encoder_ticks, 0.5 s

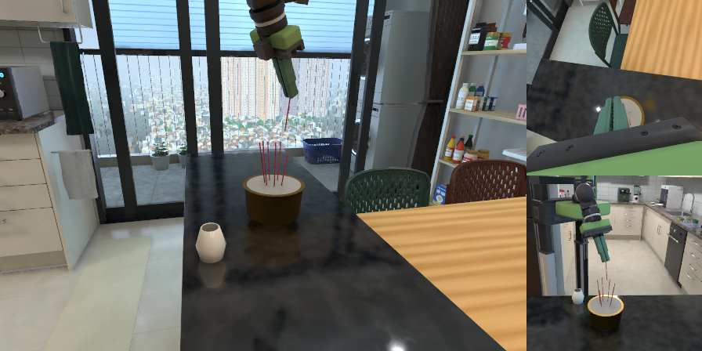R joints 40 128 17 -65 -23, 671 -435 333, 49 -6 -87, -33 -94 -12, 3. Torso joints 895. Camera 15 -771 392, 80 50 -34, 53 -85 1
2506,128,2245,1306,1789,3,895

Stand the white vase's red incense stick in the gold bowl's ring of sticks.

2505,130,2240,1301,1792,0,852
